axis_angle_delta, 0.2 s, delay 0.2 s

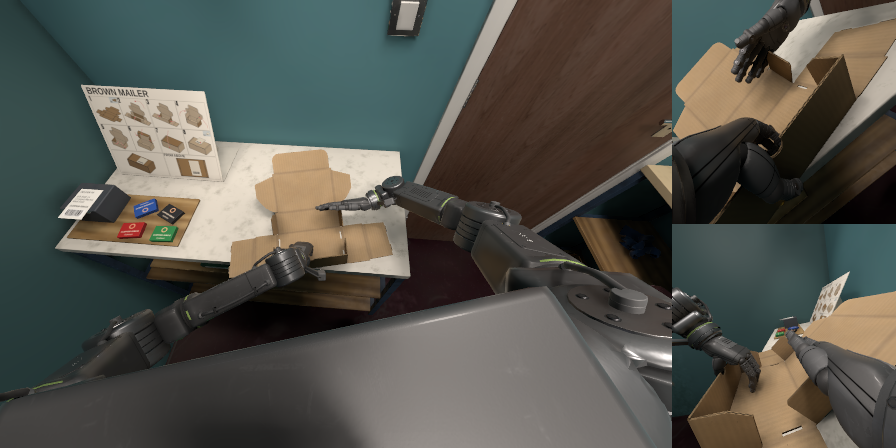R 455 -91 66, -60 60 -53, 58 78 22, 25, tips 47 87 62, 23 121 81, 3 129 85, -14 119 85, -34 104 71. L 374 26 17, -9 2 -100, -95 29 9, 38, tips 13 -17 104, 18 -71 105, 3 -63 105, -10 -60 102, -23 -61 92. Base. Camera 118 -14 669, 50 -10 -86, -19 -98 0

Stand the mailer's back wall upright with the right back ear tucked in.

right position: -2.6 0.3 -2.1; rotation: 0.00 -1.00 -0.03 21.2; gripper: 2.5; thumb: 0.0 0.0 0.0; index: 0.0 0.0 0.0; middle: 0.0 0.0 0.0; ring: 0.0 0.1 -0.2; little: 0.0 -0.1 0.1
left position: -0.3 0.3 -0.9; rotation: 0.57 0.82 0.02 2.0; gripper: 3.5; thumb: 0.0 -0.1 0.0; index: -0.1 0.6 0.1; middle: 0.0 0.0 0.0; ring: 0.0 0.0 0.0; little: 0.0 0.0 0.0
base: 0.0 0.0 0.0
